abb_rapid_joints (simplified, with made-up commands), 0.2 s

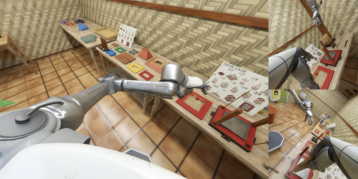R joints 98 107 -97 75 140 -87 -74, 460 -670 456, -4 -3 -100, 49 87 -5, 19, tips 15 33 136, 26 68 136, 6 68 137, -11 81 132. L joints 57 19 -61 119 33 -62 37, 515 -199 327, 14 -31 -94, -40 85 -34, 104, tips 9 10 133, 25 -112 135, 6 -113 135, -11 -113 131. Torso joints 820. Base. Camera 129 20 734, 61 20 -77, 31 -95 0
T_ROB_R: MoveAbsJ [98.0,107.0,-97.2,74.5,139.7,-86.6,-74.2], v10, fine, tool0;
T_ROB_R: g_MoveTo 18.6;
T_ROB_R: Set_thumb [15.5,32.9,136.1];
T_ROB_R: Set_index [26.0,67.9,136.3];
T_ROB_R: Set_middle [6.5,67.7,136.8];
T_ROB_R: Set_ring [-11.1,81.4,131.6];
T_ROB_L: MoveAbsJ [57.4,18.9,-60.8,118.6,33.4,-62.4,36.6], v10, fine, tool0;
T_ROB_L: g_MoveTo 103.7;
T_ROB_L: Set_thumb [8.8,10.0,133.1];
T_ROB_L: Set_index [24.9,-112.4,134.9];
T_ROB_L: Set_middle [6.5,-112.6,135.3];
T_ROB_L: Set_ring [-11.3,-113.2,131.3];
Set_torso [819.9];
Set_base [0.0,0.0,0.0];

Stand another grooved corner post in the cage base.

T_ROB_R: MoveAbsJ [96.3,108.4,-97.8,76.8,140.7,-83.6,-76.5], v100, fine, tool0;
T_ROB_R: g_MoveTo 3.6;
T_ROB_R: Set_thumb [19.6,55.3,129.8];
T_ROB_R: Set_index [24.0,57.8,133.5];
T_ROB_R: Set_middle [6.4,57.1,132.7];
T_ROB_R: Set_ring [-11.1,81.2,131.6];
T_ROB_L: MoveAbsJ [57.4,18.9,-60.7,118.4,33.5,-62.3,36.5], v10, fine, tool0;
T_ROB_L: Set_thumb [8.8,9.9,133.1];
T_ROB_L: Set_index [24.9,-112.5,134.8];
T_ROB_L: Set_middle [6.5,-112.5,135.3];
